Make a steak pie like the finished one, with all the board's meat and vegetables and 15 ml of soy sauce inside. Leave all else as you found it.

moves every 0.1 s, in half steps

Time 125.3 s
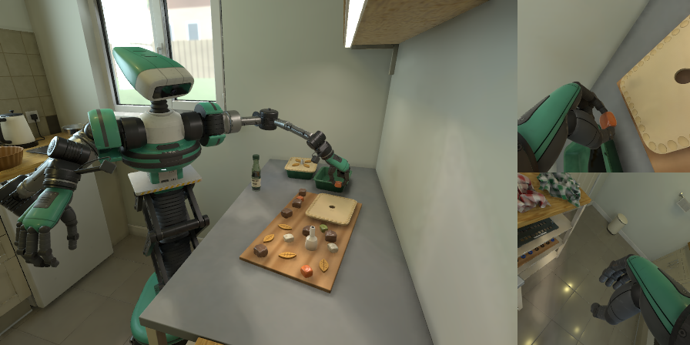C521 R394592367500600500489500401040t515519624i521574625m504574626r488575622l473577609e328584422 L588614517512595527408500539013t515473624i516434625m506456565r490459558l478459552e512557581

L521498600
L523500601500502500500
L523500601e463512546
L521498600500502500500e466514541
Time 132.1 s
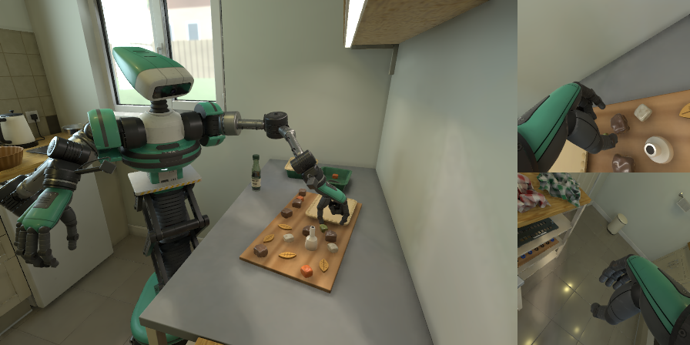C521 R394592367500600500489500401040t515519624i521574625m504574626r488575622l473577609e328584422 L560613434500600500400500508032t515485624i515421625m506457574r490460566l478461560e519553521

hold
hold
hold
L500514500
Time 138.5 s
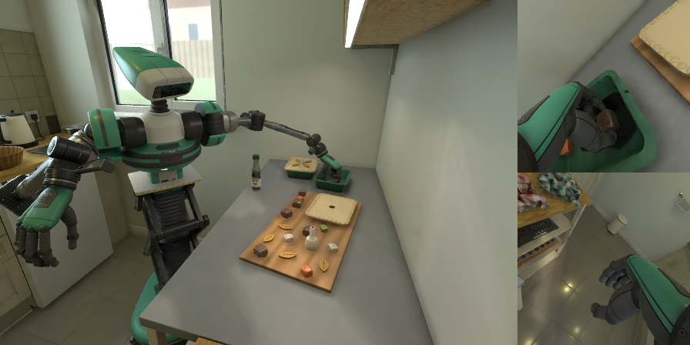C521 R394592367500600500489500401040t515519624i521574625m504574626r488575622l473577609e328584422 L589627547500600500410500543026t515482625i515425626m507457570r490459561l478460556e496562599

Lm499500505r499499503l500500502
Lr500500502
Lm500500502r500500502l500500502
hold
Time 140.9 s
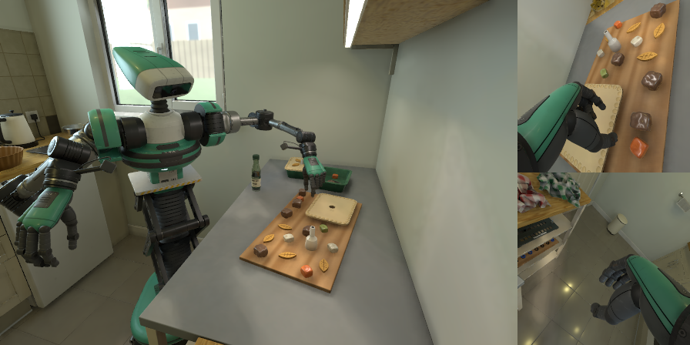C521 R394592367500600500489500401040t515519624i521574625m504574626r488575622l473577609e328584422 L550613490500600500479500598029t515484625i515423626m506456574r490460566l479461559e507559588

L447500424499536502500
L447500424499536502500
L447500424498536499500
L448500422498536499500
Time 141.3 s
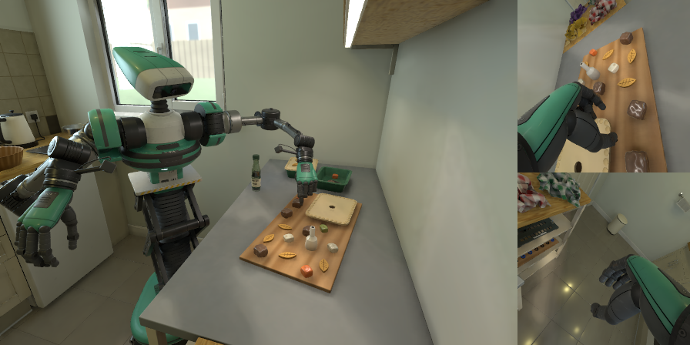C521 R394592367500600500489500401040t515519624i521574625m504574626r488575622l473577609e328584422 L539613473500600500507500600029t515484625i515423626m506456574r490460566l479461559e514556577

L448500422500536500500
L447498424499536502500
L447498424499534502500e523482424
L447500424500534500500
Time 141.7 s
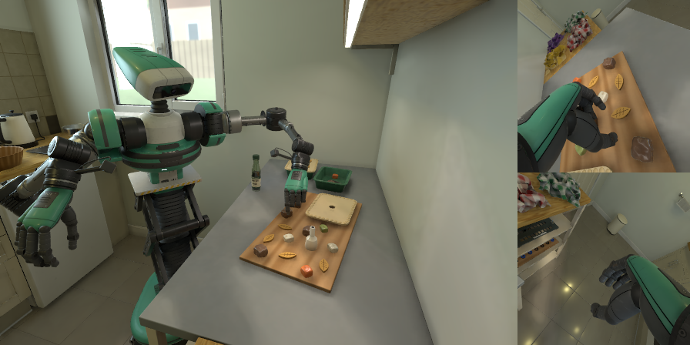C521 R394592367500600500489500401040t515519624i521574625m504574626r488575622l473577609e328584422 L527613456500600501533500594029t515484625i515423626m506456574r490460566l479461559e520553560

L448498422498536499500
L448500422498536499500
L448500422500536500500
L447500424500536500500e494498405
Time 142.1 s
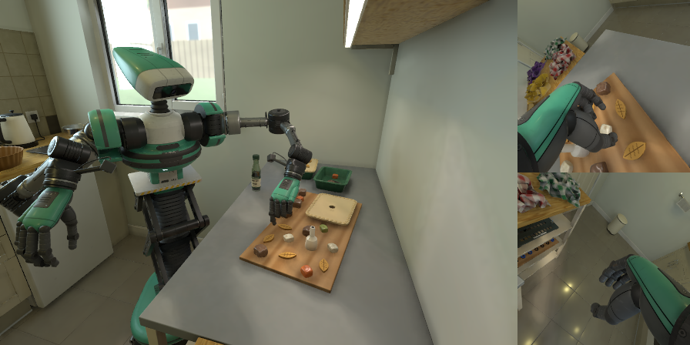C521 R394592367500600500489500401040t515519624i521574625m504574626r488575622l473577609e328584422 L516613438500600501558499581029t515484625i515423626m506456574r490460566l479461559e522552540

L447500424497536501500e488500404
L447498424497534501500
L449500427500532500500
L456498433500530500500
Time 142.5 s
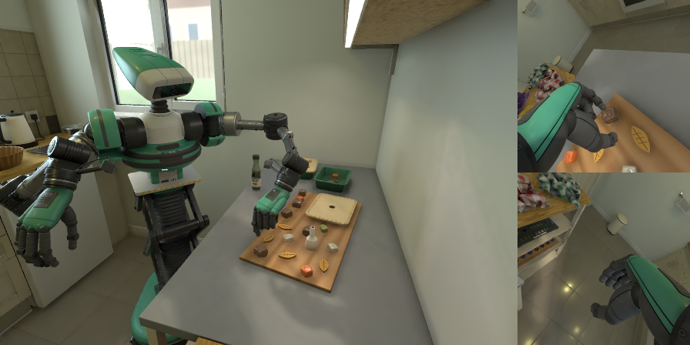C521 R394592367500600500489500401040t515519624i521574625m504574626r488575622l473577609e328584422 L504613422500600501577500564029t515484625i515423626m506456574r490460566l479461559e518553519

L465498449498524499500
L477500466498516499500
L488500485500508500500
hold
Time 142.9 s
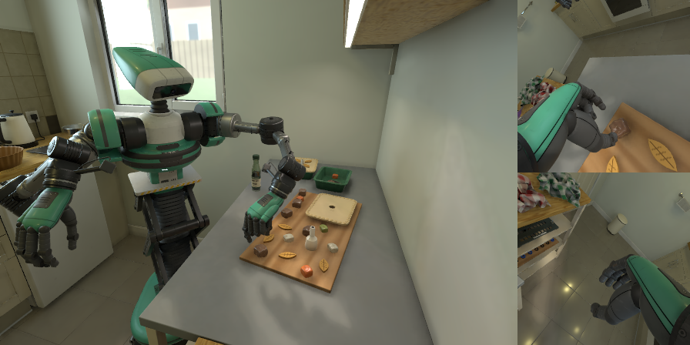C521 R394592367500600500489500401040t515519624i521574625m504574626r488575622l473577609e328584422 L500613416500600500583500555029t515484625i515423626m506456574r490460566l479461559e513555508

hold
hold
hold
hold
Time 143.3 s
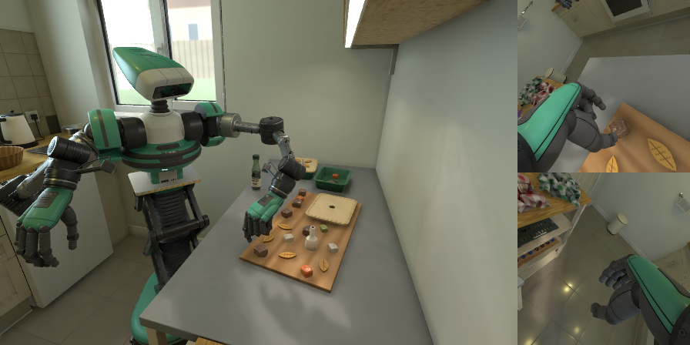C521 R394592367500600500489500401040t515519624i521574625m504574626r488575622l473577609e328584422 L500613416500600500583500555029t515484625i515423626m506456574r490460566l479461559e513555508

L504514504500496500500t500502500i500498500
L507530508500490500500t500500499i500500499e506506514
L507540508500490500500e505508512
L504540504t500496500i500503500e501512507
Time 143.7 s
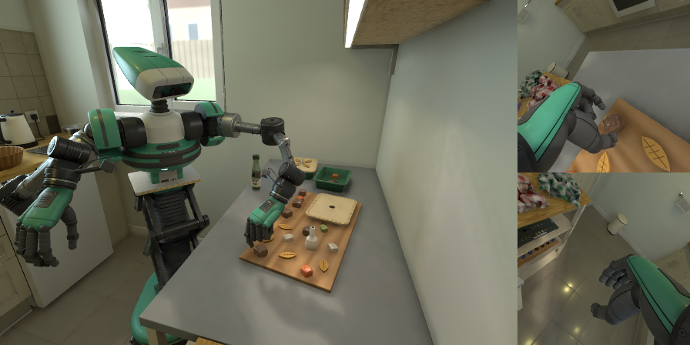C521 R394592367500600500489500401040t515519624i521574625m504574626r488575622l473577609e328584422 L501620417500600500580500560029t515484624i515423625m506456574r490460566l479461559e514557510

L501538503t500495500i500504500
L500530500
L500516500t500496500i500504500
Lt500497500i500503500
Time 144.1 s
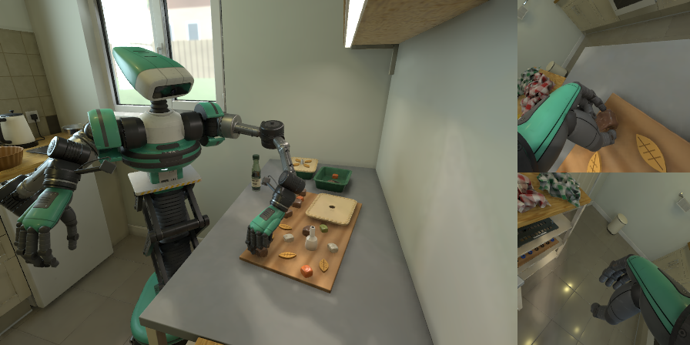C521 R394592367500600500489500401040t515519624i521574625m504574626r488575622l473577609e328584422 L501625417500600501580500560022t515479624i515427625m506456574r490460566l479461559e514560509

Lt500499500i500501500
Lt500496500i500504500
hold
Lt500496500
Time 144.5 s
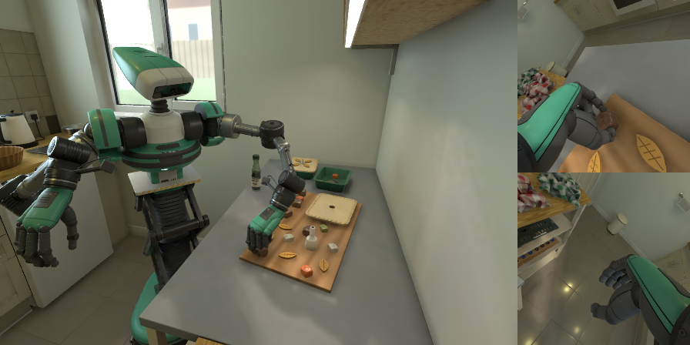C521 R394592367500600500489500401040t515519624i521574625m504574626r488575622l473577609e328584422 L501625417500600500580500560017t515475624i515430625m506456574r490460566l479461559e514560509

Lt500496500i500504500
Lt500498499i500503499
Lt500494499i500507499m500500497r500500497l500500498
hold
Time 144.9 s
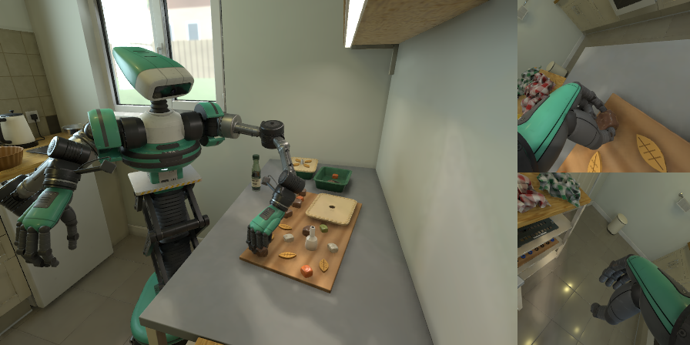C521 R394592367500600500489500401040t515519624i521574625m504574626r488575622l473577609e328584422 L501625417500600500580500560016t515474624i515431625m506456572r490460565l479461558e514560509

Lt500493499m500500497r500500497l501500497
Lt500492499i501507499m500500497r500500497
Lt500492498m500500497r500500497l501499498
Lm500500497r500500497l500500498
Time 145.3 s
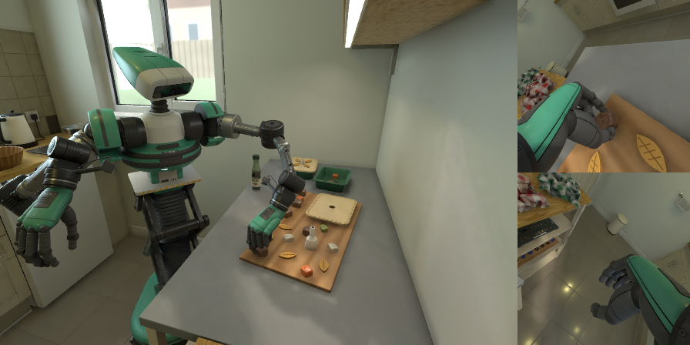C521 R394592367500600500489500401040t515519624i521574625m504574626r488575622l473577609e328584422 L501625417500600500580500560015t515473624i515431626m506456569r490460561l479460555e514560509

L500488500
L501466503500498500500i501508498m500500497r500499498l500500498
L507448513498494499500
L519444530500490500500
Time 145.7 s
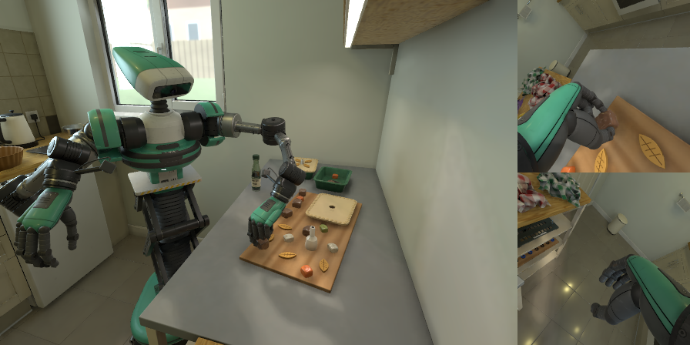C521 R394592367500600500489500401040t515519624i521574625m504574626r488575622l473577609e328584422 L502617419500600500578500562015t515474624i515432625m506456566r491459559l479460553e515557512

L533456550500482500500m500499499r499499499l500499499e526468565
L547478571500472500500
L554492583500466500500
L555498586502466501500
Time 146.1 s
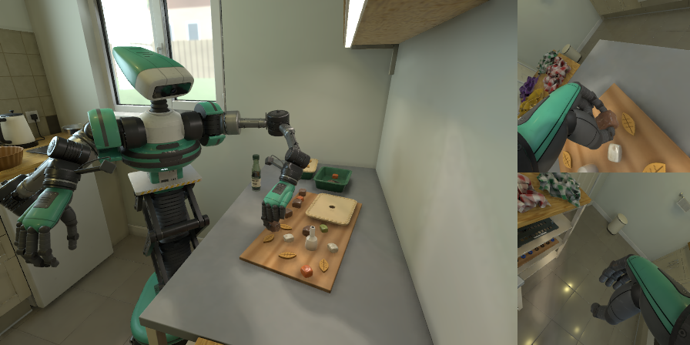C521 R394592367500600500489500401040t515519624i521574625m504574626r488575622l473577609e328584422 L513613434500600500563500578015t515474624i515432625m506455565r490458558l478459553e521552530

L556498584502466501500
L556500584500466500500e502494598
L555498586500468500500
L555498586502468501500
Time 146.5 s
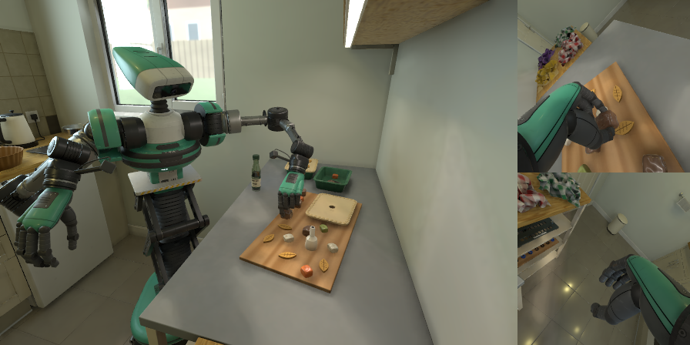C521 R394592367500600500489500401040t515519624i521574625m504574626r488575622l473577609e328584422 L525613453500600500541500591015t515474624i515432625m506455565r490458558l478459553e522552552

L558500585502466501500
L556500584500466500500
L556498584500466500500
L556498584502466501500
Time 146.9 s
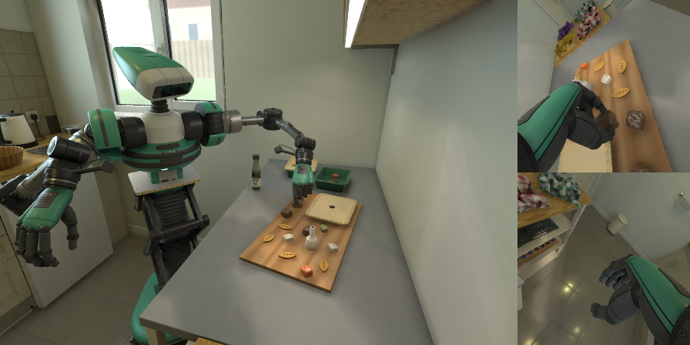C521 R394592367500600500489500401040t515519624i521574625m504574626r488575622l473577609e328584422 L537613472500600499516501599015t515474624i515432625m506455565r490458558l478459553e517555571

L556500584502466501500
L556500584501466498500
L555498586501468498500
L555500586502468501500e461516550
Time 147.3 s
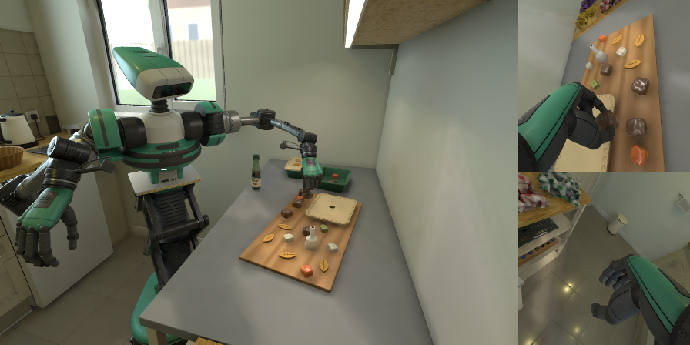C521 R394592367500600500489500401040t515519624i521574625m504574626r488575622l473577609e328584422 L550613491500600500491500600015t515474624i515432625m506455565r490458558l478459553e509558586

L558500585502466501500e465520543
L557498583500466500500
L556498584500466500500
L555500586503466499500
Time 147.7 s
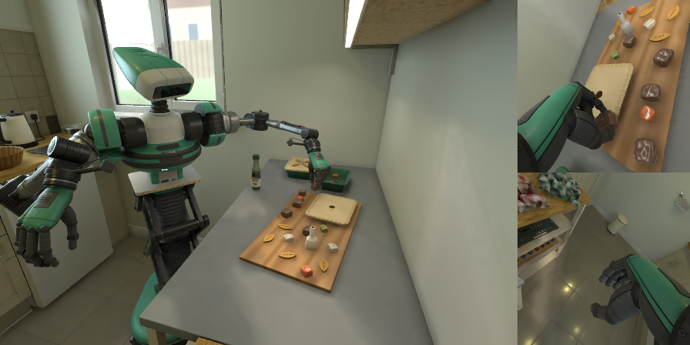C521 R394592367500600500489500401040t515519624i521574625m504574626r488575622l473577609e328584422 L562613509500600500465500594015t515474624i515432625m506455565r490458558l478459553e501561595

L555500586503466499500
L556498584500466500500e478508520
L556498584500466500500e482508518
L558498585501466498500e487504513
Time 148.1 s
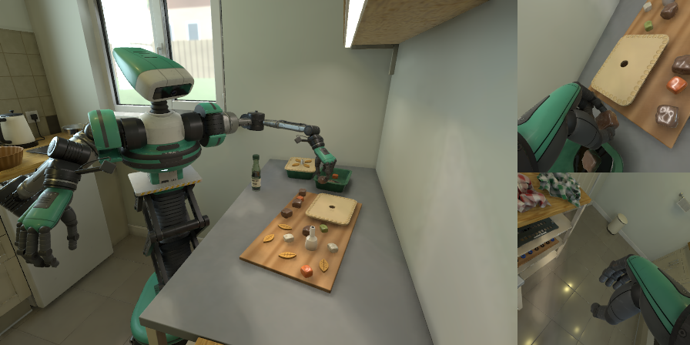C521 R394592367500600500489500401040t515519624i521574625m504574626r488575622l473577609e328585422 L574613528499600500442500582015t515474624i515432625m506455565r490458558l478459553e496563599

L558498585501466498500t502493499r500499499e490500511
L556500584501466498500e495500506
L556500584501466498500e498500504
L556500584500466500500e503498499
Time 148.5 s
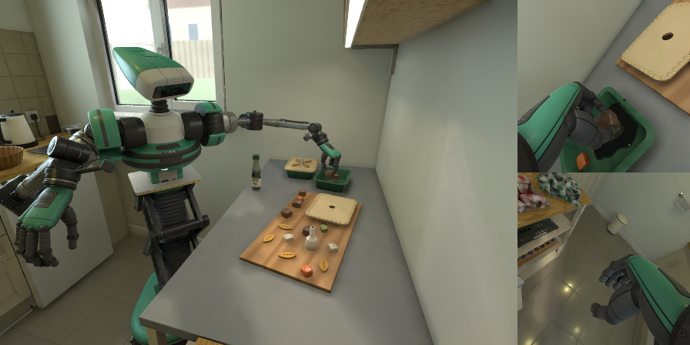C521 R394592367500600500489500401040t515519624i521574625m504574626r488575622l473577609e328584422 L587613547500600499423500564015t516474624i515432625m506455565r490458557l478459552e494563601

L555500582502468501500e506498496
L551500577503470499500e510496494
L543498565501474498500e510496494
L532498548501480498500t499492498e510498494
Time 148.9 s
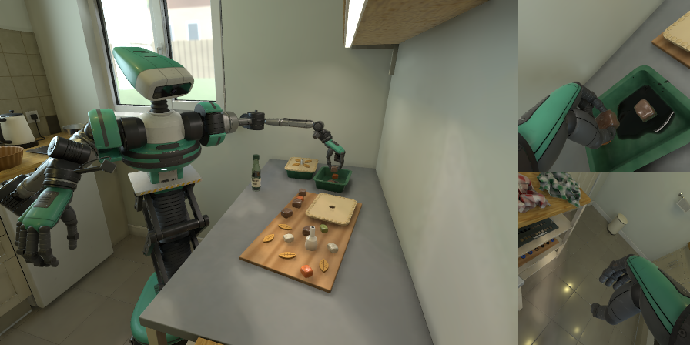C521 R394592367500600500489500401040t515519624i521574625m504574626r488575622l473577609e328584422 L597613562499600500411500546015t516474624i515432625m506455565r490458557l478459552e496562599

L520498528501488498500
L507498513
hold
hold
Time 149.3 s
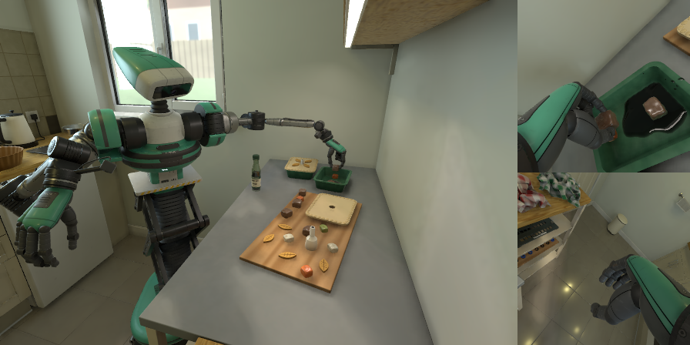C521 R394592367500600500489500401040t515519624i521574625m504574626r488575622l473577609e328584422 L599613565500600500410500543015t515474624i515432625m506455565r490458557l478459552e497562599

hold
L495520502
L491542504
L492552503
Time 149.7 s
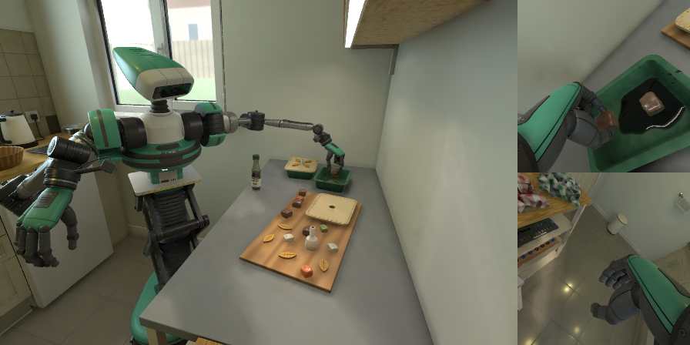C521 R394592367500600500489500401040t515519624i521574625m504574626r488575622l473577609e328584422 L597619566500600500410500543015t515474624i515432625m506455565r490458557l478459552e496562599

L497552501
L500542500
L500528500t501495499i500505499
L500514500t500498500i500502500
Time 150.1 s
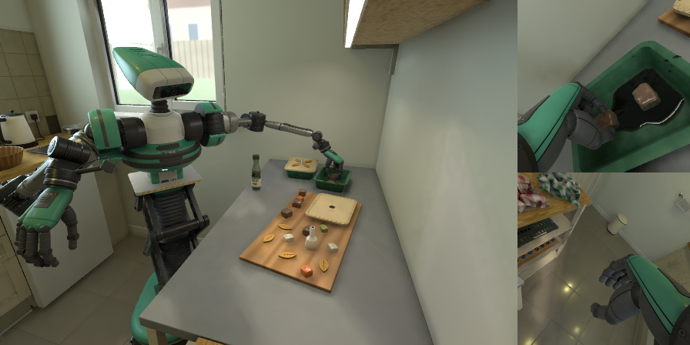C521 R394592367500600500489500401040t515519624i521574625m504574626r488575622l473577609e328584422 L597627566500600500410500543015t515474624i515432625m506455565r490458557l478459552e497563599

Lt500501500i500499500
Lt500501500
Lt500502500i500498500
Lt500502500i500498500
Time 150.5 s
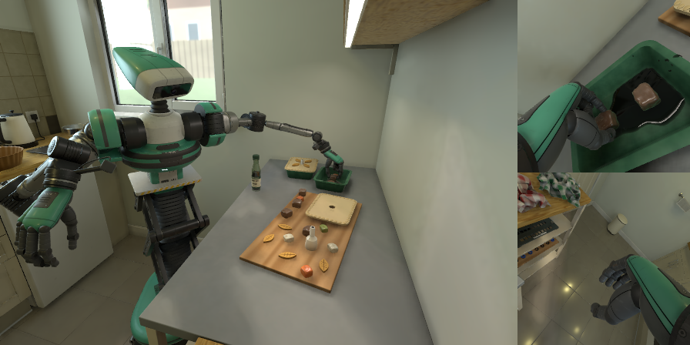C521 R394592367500600500489500401040t515519624i521574625m504574626r488575622l473577609e328584422 L597627565500600500410500543019t515476624i515430625m506455565r490458557l478459552e497563599

Lt500503500i500497500
Li500498500m500500502r500501502l500500501
Lt500502500m500501505r500502503
Lm500500506r500502504l501503503
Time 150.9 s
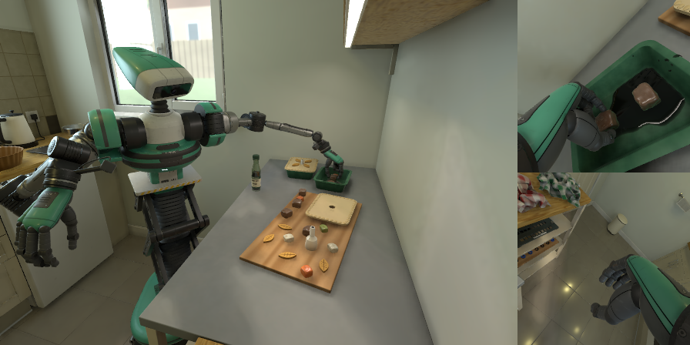C521 R394592367500600500489500401040t515519624i521574625m504574626r488575622l473577609e328584422 L597627566500600500410500543022t515479624i515427625m506456568r490459560l478459553e497563599

Lm500500506r500502504l501501505
Lm500500504
Lm500501503r500500502l500500503
Lm500500502r500500502l500500502
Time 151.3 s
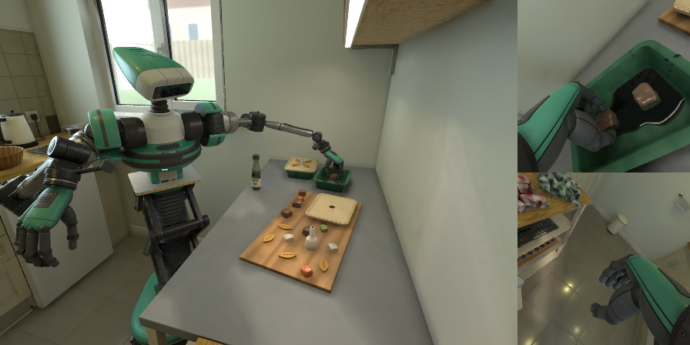C521 R394592367500600500489500401040t515519624i521574625m504574626r488575622l473577609e328584422 L597627566500600500410500543022t515479624i515427626m506457573r490460563l479461558e497563599

Lm500500501r500500502
L498496499r500500502l500500501
L498476499
L500456500r500499501
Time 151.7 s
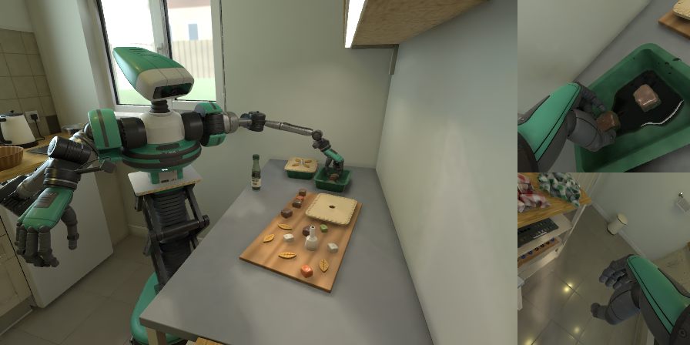C521 R394592367500600500489500401040t515519624i521574625m504574626r488575622l473577609e328584422 L597624566500600500410500543022t515479624i515427626m506456574r490460565l478461559e496563599

L497442496
L488442487499502502500t500501500i500499500e494500508
L467462463496506504500e485506512
L448486440491510504500
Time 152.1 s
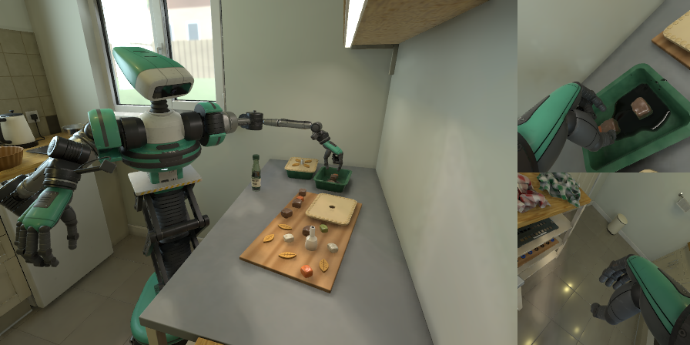C521 R394592367500600500489500401040t515519624i521574625m504574626r488575622l473577609e328584422 L592614560499600498411500546023t515480624i515426626m506456574r490460566l478461559e494563601

L437500430490512506500
L435502429490512506500
L434500426490512506500
L434500426490512506500e487510509
